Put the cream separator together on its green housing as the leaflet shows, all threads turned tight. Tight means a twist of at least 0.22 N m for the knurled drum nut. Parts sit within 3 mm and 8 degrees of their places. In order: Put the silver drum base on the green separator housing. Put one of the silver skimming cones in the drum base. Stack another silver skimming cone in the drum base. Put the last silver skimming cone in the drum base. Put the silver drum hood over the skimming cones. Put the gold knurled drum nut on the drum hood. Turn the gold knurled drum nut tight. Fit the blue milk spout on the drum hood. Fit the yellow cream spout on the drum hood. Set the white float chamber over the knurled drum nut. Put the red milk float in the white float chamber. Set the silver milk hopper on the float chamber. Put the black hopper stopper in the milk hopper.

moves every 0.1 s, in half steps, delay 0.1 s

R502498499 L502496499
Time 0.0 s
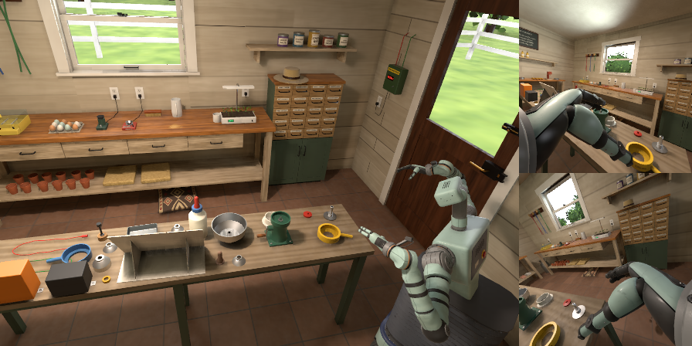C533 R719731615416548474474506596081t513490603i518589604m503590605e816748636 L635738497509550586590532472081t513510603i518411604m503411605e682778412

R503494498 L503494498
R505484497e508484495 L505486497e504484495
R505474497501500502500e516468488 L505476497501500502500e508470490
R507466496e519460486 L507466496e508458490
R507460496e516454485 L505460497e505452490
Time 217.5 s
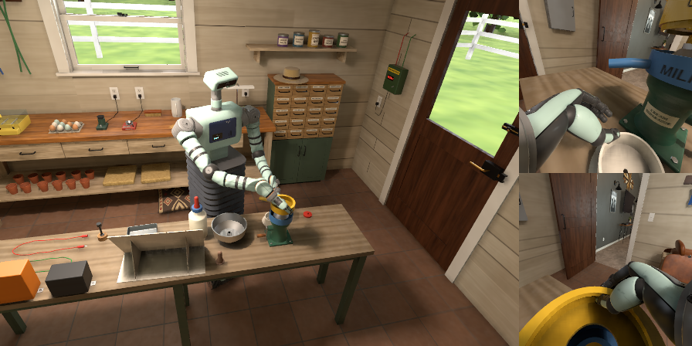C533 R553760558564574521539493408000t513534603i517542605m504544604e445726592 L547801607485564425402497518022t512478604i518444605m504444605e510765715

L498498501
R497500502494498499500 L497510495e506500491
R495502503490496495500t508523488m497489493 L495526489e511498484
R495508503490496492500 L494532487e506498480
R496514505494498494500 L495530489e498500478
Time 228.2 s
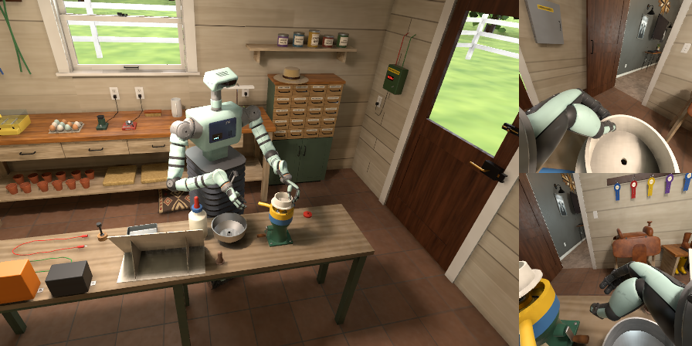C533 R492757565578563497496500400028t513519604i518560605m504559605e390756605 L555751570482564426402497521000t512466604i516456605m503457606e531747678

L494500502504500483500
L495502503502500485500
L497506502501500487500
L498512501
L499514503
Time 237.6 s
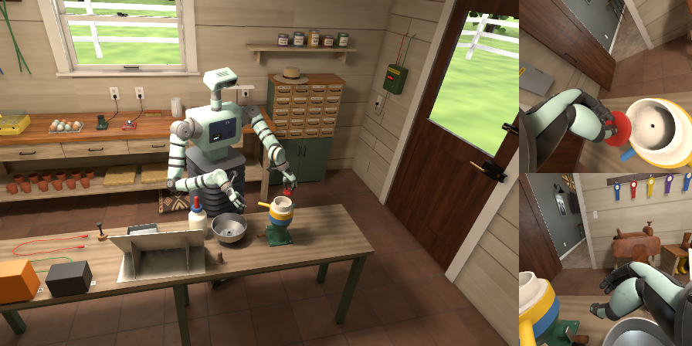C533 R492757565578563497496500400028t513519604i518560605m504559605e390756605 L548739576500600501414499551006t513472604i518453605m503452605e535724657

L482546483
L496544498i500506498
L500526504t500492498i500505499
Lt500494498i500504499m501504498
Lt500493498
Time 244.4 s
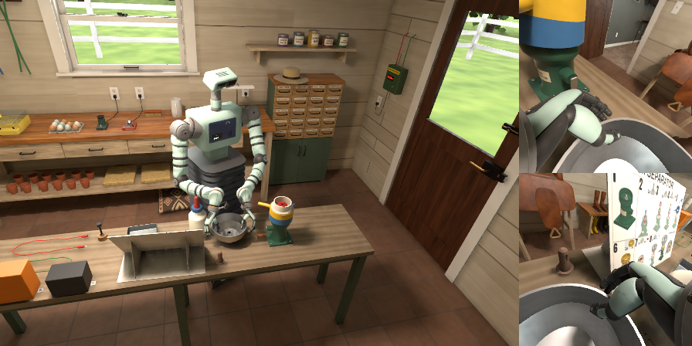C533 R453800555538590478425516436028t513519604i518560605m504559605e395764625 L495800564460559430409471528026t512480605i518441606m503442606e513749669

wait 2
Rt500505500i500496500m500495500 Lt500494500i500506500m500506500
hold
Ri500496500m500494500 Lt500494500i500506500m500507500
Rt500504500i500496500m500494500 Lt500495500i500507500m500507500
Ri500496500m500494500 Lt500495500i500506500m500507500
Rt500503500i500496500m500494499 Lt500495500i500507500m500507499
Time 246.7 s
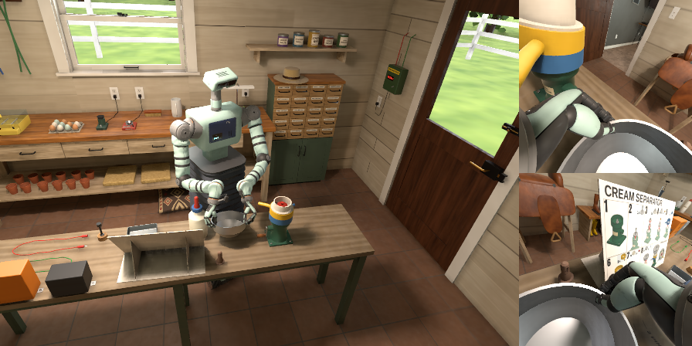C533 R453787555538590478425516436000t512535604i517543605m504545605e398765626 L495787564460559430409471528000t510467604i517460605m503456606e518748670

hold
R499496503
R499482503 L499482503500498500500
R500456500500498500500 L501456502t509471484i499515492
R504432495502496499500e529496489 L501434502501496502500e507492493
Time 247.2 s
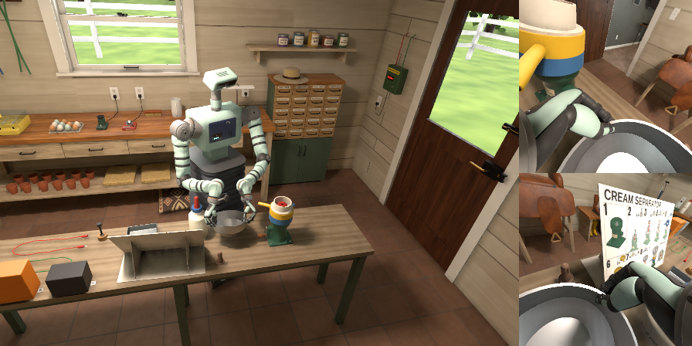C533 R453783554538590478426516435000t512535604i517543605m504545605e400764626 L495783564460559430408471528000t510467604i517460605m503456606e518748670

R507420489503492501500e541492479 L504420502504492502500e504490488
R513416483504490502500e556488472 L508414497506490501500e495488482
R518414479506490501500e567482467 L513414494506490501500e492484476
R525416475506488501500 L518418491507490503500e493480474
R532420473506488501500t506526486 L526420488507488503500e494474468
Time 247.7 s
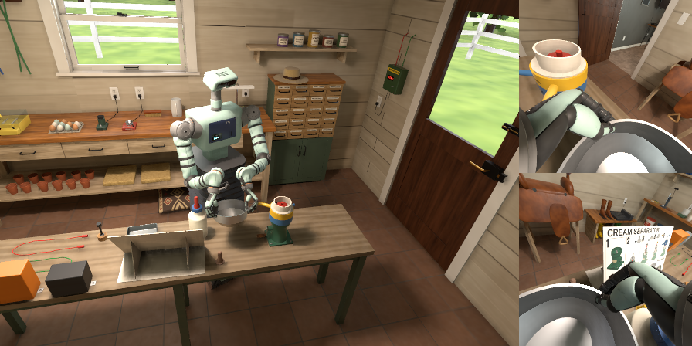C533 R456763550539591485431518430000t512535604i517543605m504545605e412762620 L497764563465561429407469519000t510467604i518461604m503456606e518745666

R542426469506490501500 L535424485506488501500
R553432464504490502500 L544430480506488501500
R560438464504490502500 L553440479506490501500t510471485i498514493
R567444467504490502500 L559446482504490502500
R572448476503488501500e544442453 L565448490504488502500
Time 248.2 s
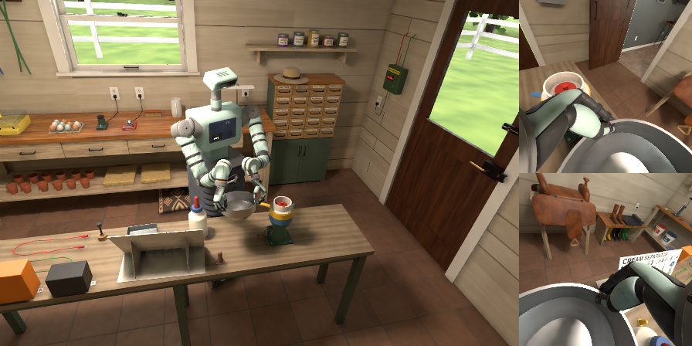C533 R470745540538592494438521424000t512535604i517543605m504545605e432749608 L510746557471565430406467508000t511467604i518460605m503456606e517737658

R574448486503488501500 L565448502504488502500
R573446496504490502500e541440467 L565446513504488502500e527472490
R573446506504490502500e538440471 L563448522507488503500
R571448512503490501500e538442481 L562448527507490503500
R568452518504490500500e534444483 L560450531504490502500
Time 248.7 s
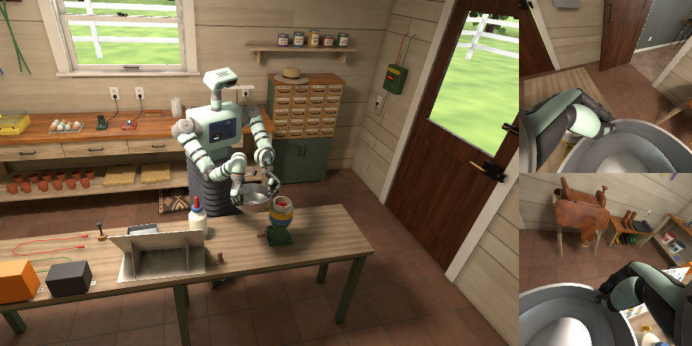C533 R490732537535594502446522419000t512535604i517543605m504545605e445733598 L528733558477568430407464496000t511467604i518460605m503456606e523729654

R562454520504490500500e528446485 L555454531504490502500
R555458520503492501500e524450490 L548460531504490502500t510470484m501513492
R546462521503492501500e521454492 L540464529504492502500
R539468520503492501500t506526486m500491495e516458492 L533468526504494502500
R527476513e509468492 L523476521503494501500m499514491
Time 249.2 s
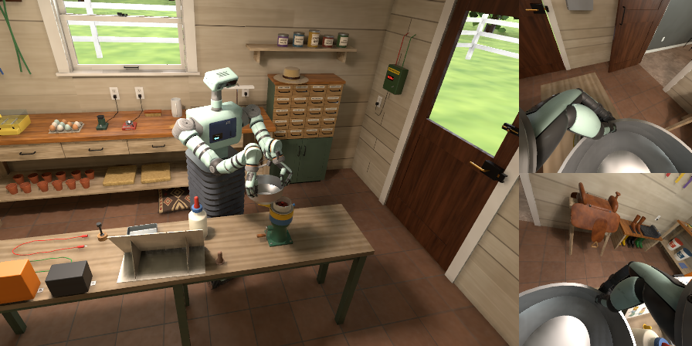C533 R507722542533594509452525416000t512535604i517543605m504545605e454718596 L542722566481570431408462487000t512467604i518460605m506456606e527727654

R511486507 L509488511
hold
hold
Lt510470484i498514493m501513492
hold
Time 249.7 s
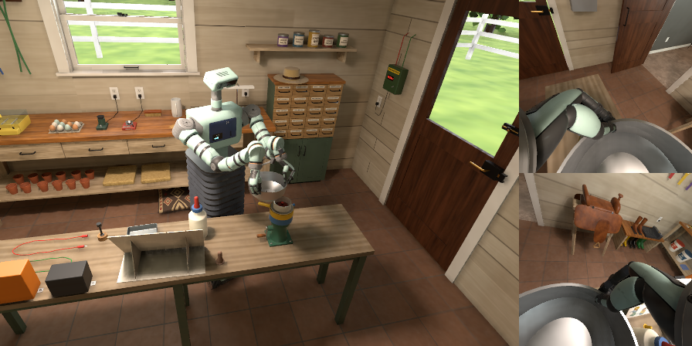C533 R509720543533594509453525415000t513535604i517543605m505545604e455714595 L545720568483570431408463485000t512467604i518460605m504456606e528726654

hold
R496496505 L497496502m502511494
hold
hold
R498496504
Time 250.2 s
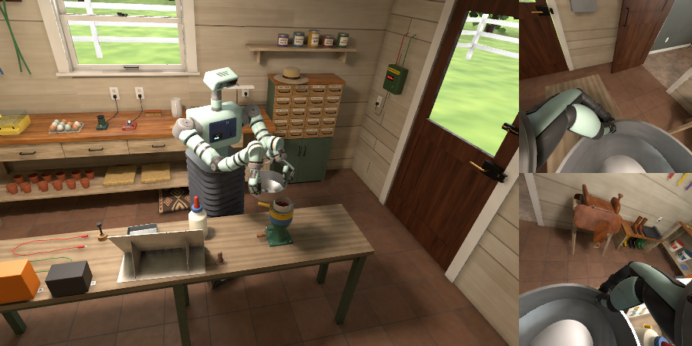C533 R509720543533594509453525415000t513535604i517543605m505545604e455715596 L545720568483570431408463485000t511467604i517460605m501455606e528726654

hold
R502496506 L502496503
R519498512500502500500 L521496508501502502500
R539500518499504498500 L542498511500504500500
R552500522499506498500 L556500514497506499500
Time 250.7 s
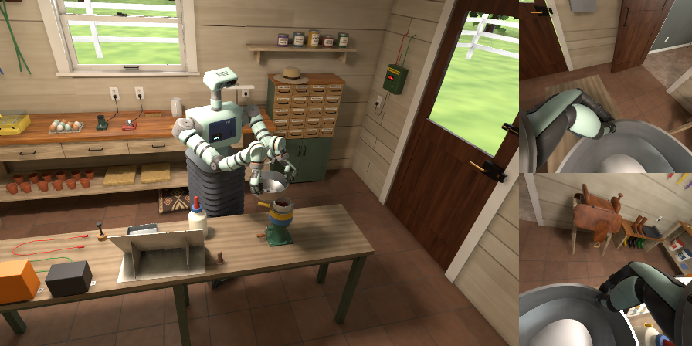C533 R512720544533594509452525416000t513535604i517543605m505545604e456714596 L548720568482571431408463486000t511467604i517460605m501455606e529725655

R556502526499506498500e512458493 L560502517498506501500
R554504525498506497500e510458494 L557504516500504500500
R546506521500506496500t507526486m499490495 L551506513499504498500
R534510516 L540510510499504498500
R525516513501502497500 L529516508500504500500m503513493
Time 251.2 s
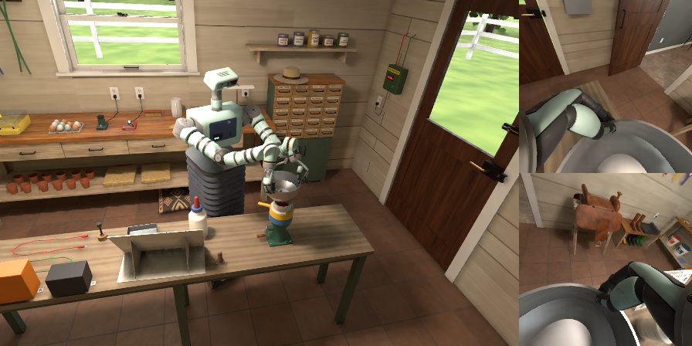C533 R527723549535593506448525418000t513535604i517543605m505545604e460704596 L564723571479570431407464491000t511467604i517460605m501455606e539724661

R515518509e502484499 L516518507
R504516507499502498500e498496494 L507516503m502514492
R498508504e498498497 L498510501i499515492m498516489
hold
Lm501514491
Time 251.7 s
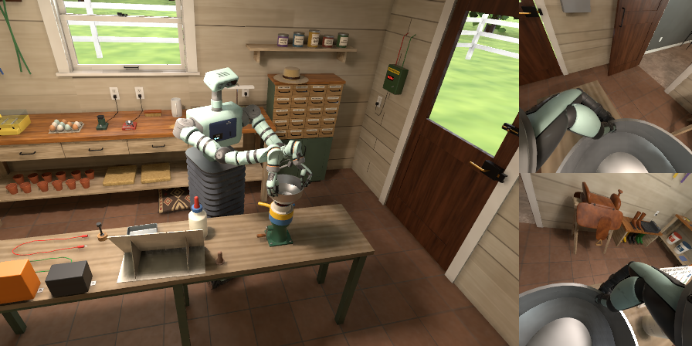C533 R531728550536593505447525419000t513535604i517543605m504545605e461701597 L568727572478570432407464493000t512467604i517460605m504456605e541726664

R495496503
R495496503 L497496502
R493500507496500498500 L493502504494500499500i499514493m502513493
R489506509493500497500 L491508508492500498500
R489510509493500497500 L491510508494500499500
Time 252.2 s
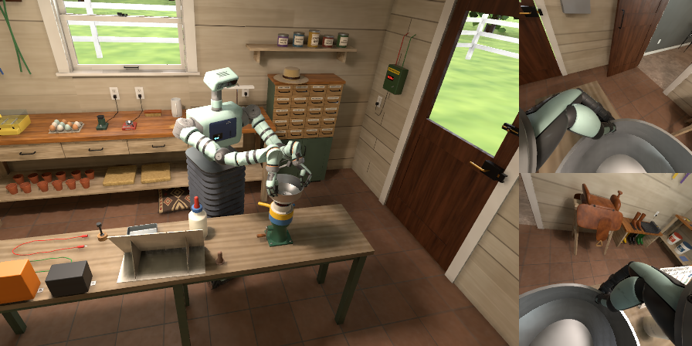C533 R531728551537593504448524418000t513535604i517543605m504545604e460703596 L568728573479568430407465494000t512467604i517459605m503455606e541727665

R491510508 L492510505
R493510504 L495508503t511471484m501514492
R495508503 L497506502
R497502502
L497498502
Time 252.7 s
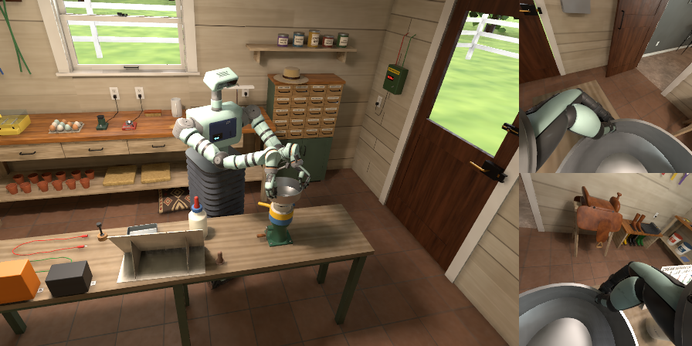C533 R530732552538593502448522418000t513535604i517543605m504545605e459709597 L567732573479567429406465494000t512467604i517459605m503455606e541731668

hold
hold
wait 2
R494496502 L496496500
L494494499
hold
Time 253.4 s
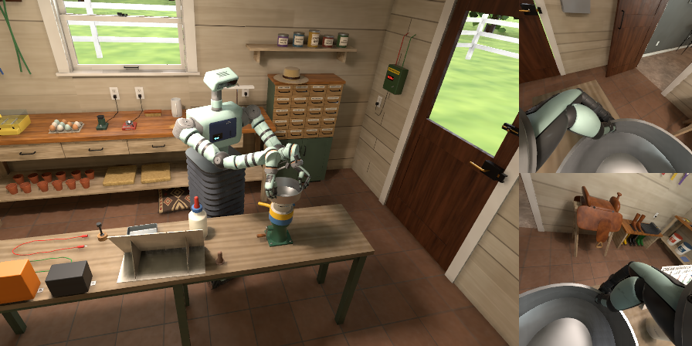C533 R530732552537593502448522418000t513535604i517543605m504545605e459709597 L567732573479567429406465494000t512467604i517459605m503455606e541731668

hold
L497496502
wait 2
R498498504499500498500 L498496501499500498500
L499498503
R496500505 L498500504
R494500506 L496500505
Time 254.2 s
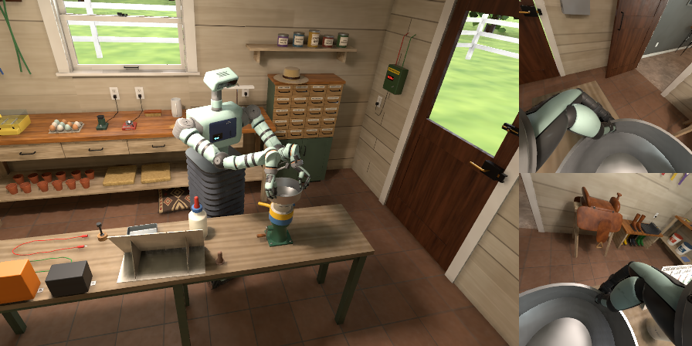C533 R530732552538593501448522418000t513535604i517543605m504545605e458709597 L567732573480567429406466495000t512467604i517459605m503455606e541731668

R494500506 L494500506
R495500503503500501500 L495500503501500502500
R497502499505500504500 L497502499505500504500
R500504496508500505500 L500502496508500505500
R501504494509500504500 L501502494509500506500
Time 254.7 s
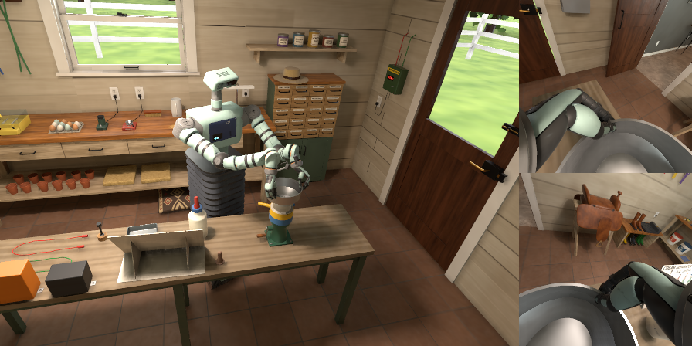C533 R530733552537593503448523418000t513535604i517543605m504545604e459709597 L567733574479568430406465494000t512467604i517459605m503455606e540731668

R501500494507500503500 L501502494506500506500
R500500496504500502500 L500502496505498504500
R497498499504500502500 L498498497504498502500
L497496499503500501500
hold
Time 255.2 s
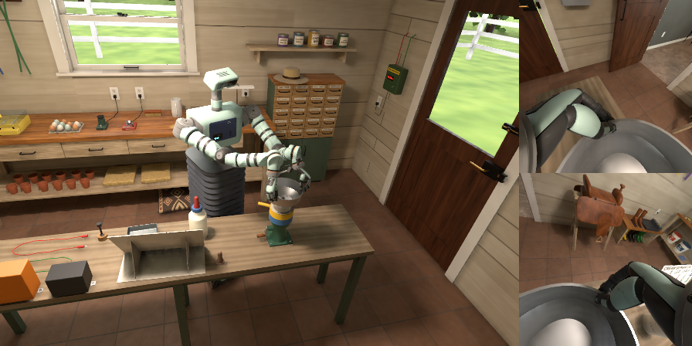C533 R531735550533594509447526419000t513535604i517543605m504545604e461702597 L568735572477571433408462492000t512467604i517459605m503455606e540728665

hold
R497496502499500498500
L498498501498500501500
R495496503499500498500
Le507496503
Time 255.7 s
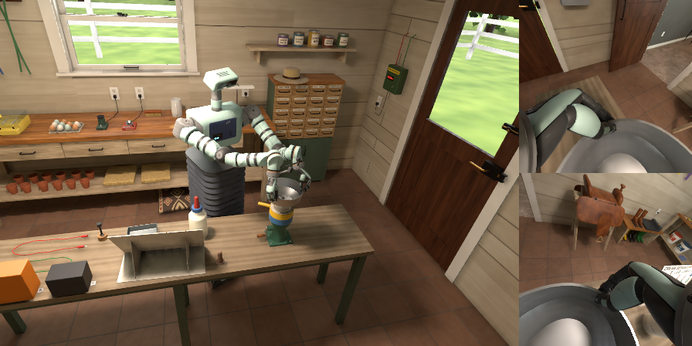C533 R531735550534594508447526419000t513535604i517543605m504545604e461702597 L568735572476571433408462492000t512467604i517459605m503455606e540728665

L496496500499500498500
R497498502
L498496501
hold
R495498503498502501500t505520491i499487494m500492496 Lt509477489i500510495m501510494
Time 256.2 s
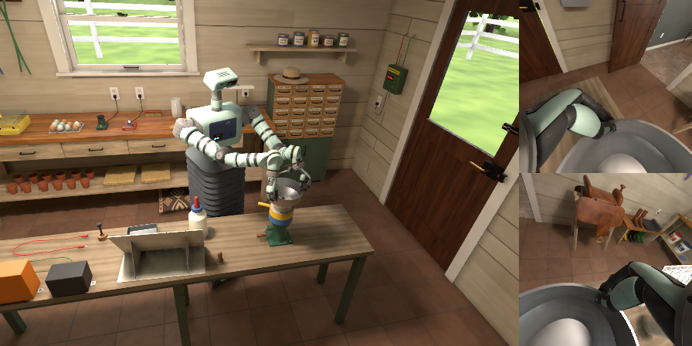C533 R531735550534594508447526419000t513535604i517543605m504545604e461702597 L568735572477571433408463492000t512467604i517459605m503455606e541728666

R495496503t502507498i500496499m500497499 Lt503492497i500503498m500504498
R497494502500500500500t500499500i499501500m500501500 Lt500501500i500499500m500499500
Ri499501500 Li499499500
Rt500499500i500502500m500502500 L496496500t500502500i500498500m500498500
R495496503t500498500i500502500m500502500 Lt501502500i500498500m500498500
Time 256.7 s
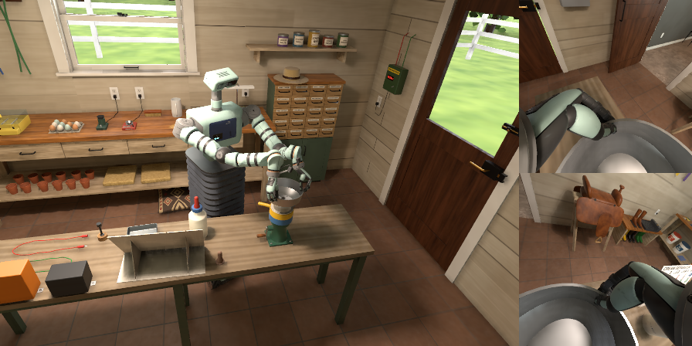C533 R531735550533594507447525419001t513532604i518545605m504547605e461702597 L568735572477570433408462492001t511469605i517457605m504454606e541728666

Rt500495500i500508500m500506500 Lt501505500i500492500m500494500
Rt500489500i500512500m500511500 L497496502t501510500i500487500m500489499
Rt500484500i500516500m500513500 Li500487500m500490499
Ri500513500m500512500 Lm500493500
R495490503 L498490501
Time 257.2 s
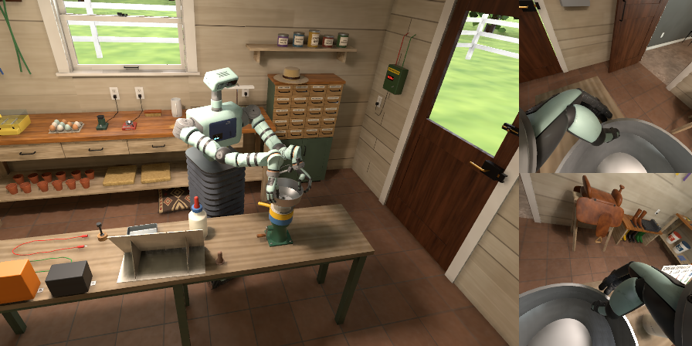C533 R531735550534594507447525419027t513520604i518559605m504559605e461702597 L568735572477571433408462492022t512478604i517444605m504443605e541728665

R491460501499500498500t500496500 L497466502i501498500
R480436498499502498500 L495442510498500497500
R441448485496506498500 L489444542493504485500
R401476470491510496500 L482460577488508474500
R381500464491510496500 L478480597487508472500e513560581
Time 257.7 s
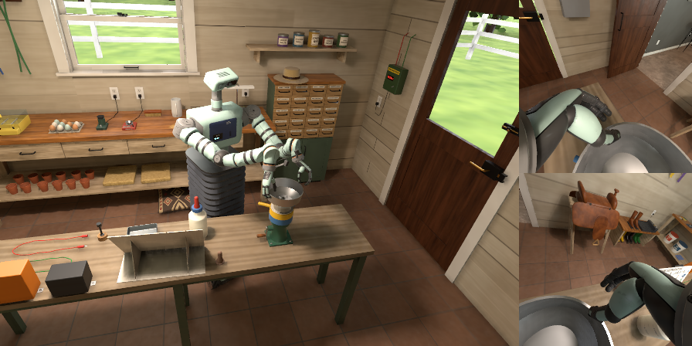C533 R523724547536593504445524420038t512514604i518564605m504564605e459705595 L567725578481569431405469495026t512480604i518441605m504441605e542728667

R378512463492510498500 L476496605488508474500e512558594
R381520464493510500500 L479506598491508478500e508550595
R382524463493510500500 L483510589493506481500e503540591
R383526460494510499500 L485510578494506483500
R382528459494508499500 L486508568493504485500
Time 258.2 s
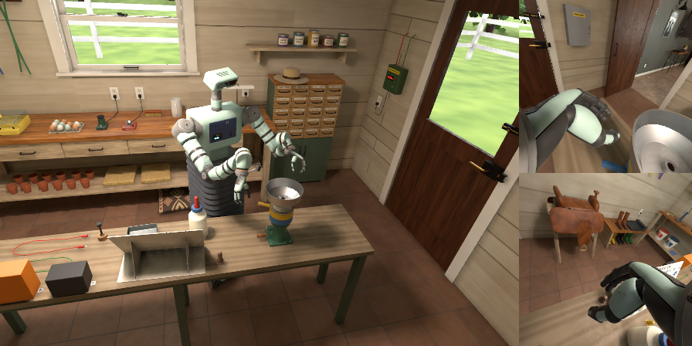C533 R490729537539592493438520424038t512514604i518564605m504564605e443729593 L563725604492565425400491503026t512480604i518441605m504441605e544743691

R382528459493508500500 L486508556495504489500
R381526461492510498500 L487506544497504492500
R382526463493510497500e419536495 L493502526498502494500
R384524462494508499500e413530493
R386524461494508499500e402522491
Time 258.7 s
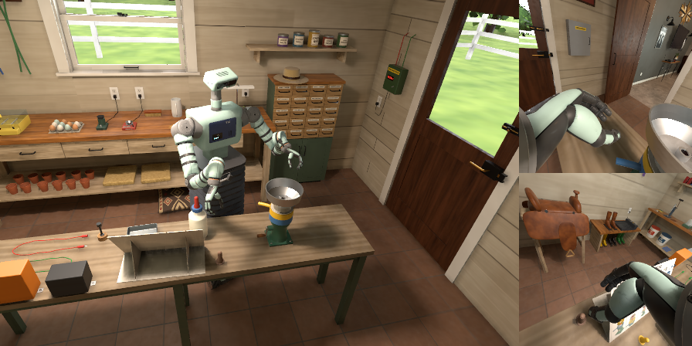C533 R458737525540590484433517428038t512514604i518564605m504564605e421742591 L560727616495563422400500506026t512480604i518441605m504441605e543748708

R384526462493510497500e395516495
R383524468492510498500e392512504
R382524475492510498500e391508512
R381524483492510498500
R380524493492508498500
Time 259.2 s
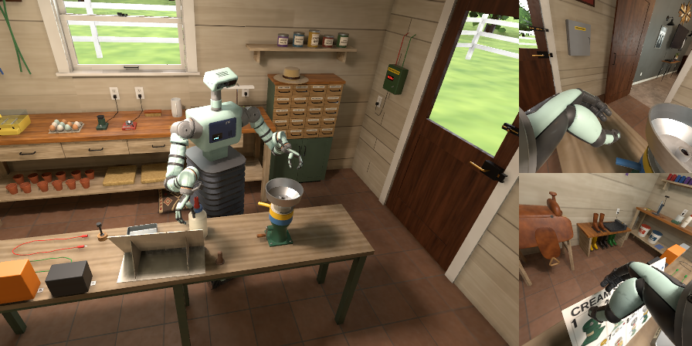C533 R425744516540588474427514433038t512514604i518564605m504564605e392746591 L560727615495563422400500506026t512480604i518441605m504441605e543748708

R379524503492508498500
R380526512492510498500
R382526522492510498500e413504564
R384526530492510498500e415500572
R385524539492510498500
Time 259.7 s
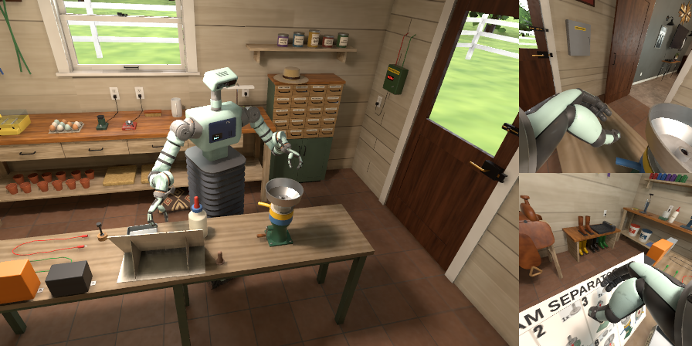C533 R389753519539584463421510439038t512514604i518564605m504564605e361748610 L560727615495563422400500507026t512480604i518441605m504441605e543748708

R388524547493510500500
R391526552493508500500
R393524555493508500500
R393524555493510500500
R393524555493510500500e465484591
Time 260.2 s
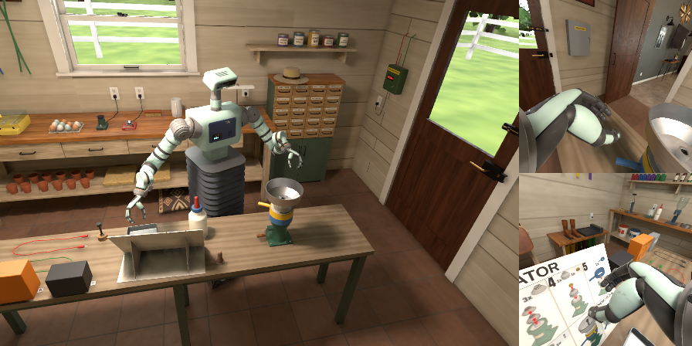C533 R361760531537581455417507445038t512514604i518564605m504564605e349748630 L560727615495563422400500506026t512480604i518441605m504441605e543748708

R393524555493508500500
R391524557492510498500
R391526557490510499500
R393526555491510501500
R395524554493510500500
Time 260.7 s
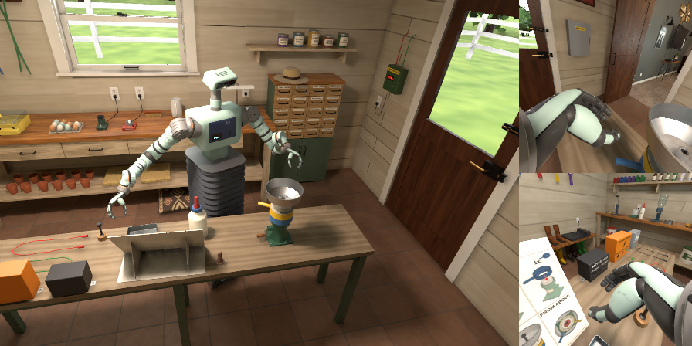C533 R330767546534577446413504451038t512514604i518564605m504564605e342743653 L560727616495563422400500506026t512480604i518441605m504441605e543748708

R394526553493508500500
R398528552493508500500
R404528551493510500500
R418528542493510500500
R433530533493508500500
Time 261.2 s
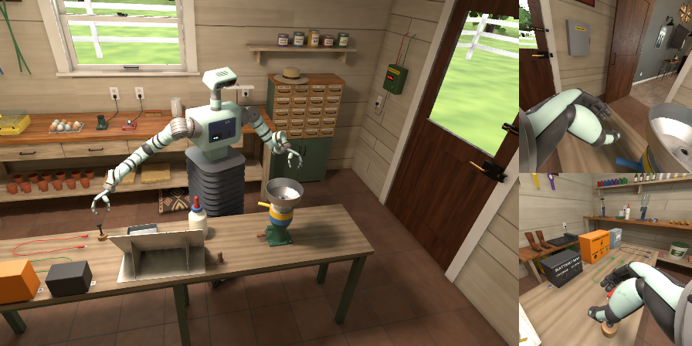C533 R302775560530573438409501458038t512514604i518564605m504564605e338736665 L560727616495563422400500506026t512480604i518441605m504441605e543748708

R450532526496506500500
R467530519497504502500
R485518510498504501500
hold
hold
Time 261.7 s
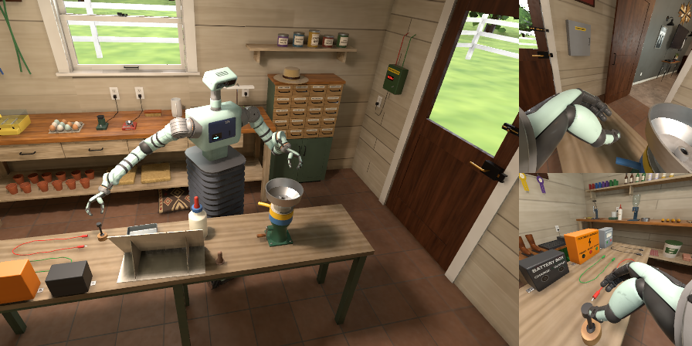C533 R292783565527570434407500462038t512514604i518564605m504564605e336733665 L560727616495563422400500506026t512480604i518441605m504441605e543748708

hold
hold
hold
R504496500 L504500500
R506496498 L507500500
hold
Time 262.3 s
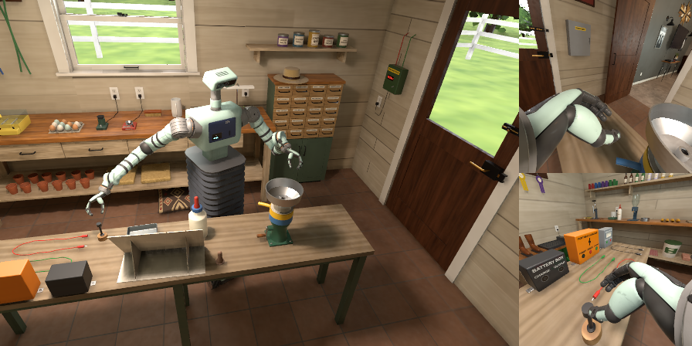C533 R292783565526571434407500463038t512514604i518564605m504564605e337734665 L560727616495563422400500506026t512480604i518441605m504441605e543748708

hold
hold
R505512490
R509526480
R511530479500498500500
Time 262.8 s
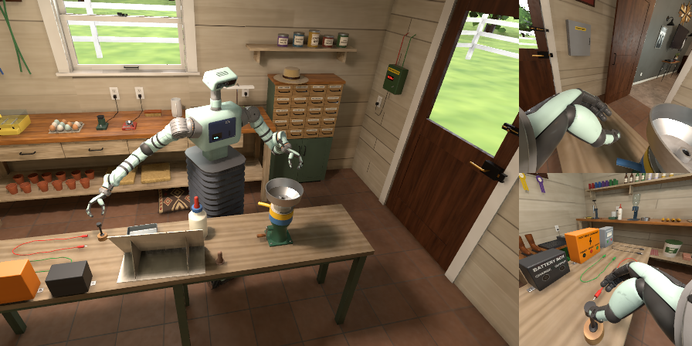C533 R293785563527570434407500463038t512514604i518564605m504564605e337735664 L561727616495563422400500506026t512480604i518441605m504441605e543748708

R509530480
R508528486 L503498501
R505524490
R505520492
R504516495
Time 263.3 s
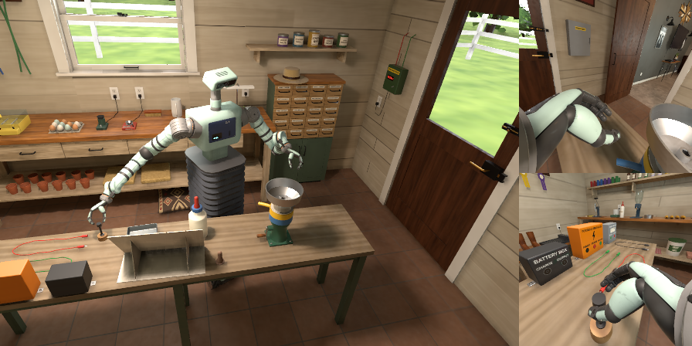C533 R295794559527570434408500462038t512514604i518564605m504564605e338738657 L561727616495563422400500506026t512480604i518441605m504441605e543748708

R502508499
hold
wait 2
Rt500506500i500494500m499495500
Rt500512500i500489500m499490500
Rt500507500i500494500m500494500
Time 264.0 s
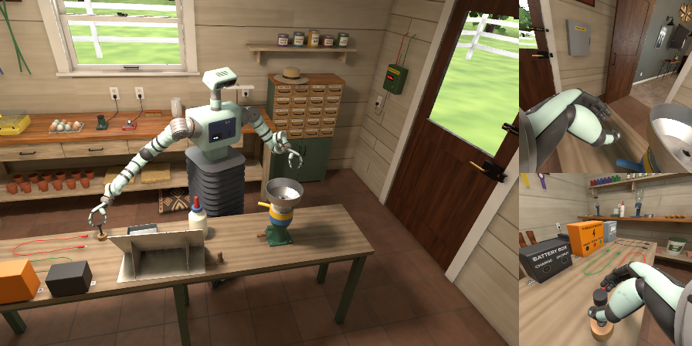C533 R295795558527570434408500462036t512515604i518563605m504563605e339739656 L561727616495563422400500506026t512480604i518441605m504441605e543748708

Rt501505499m500499500
Rt501508498i500495498m500498499
Rt501510497i500493498m500497499
R502476499t501507499i500494499
R502438499500498500500
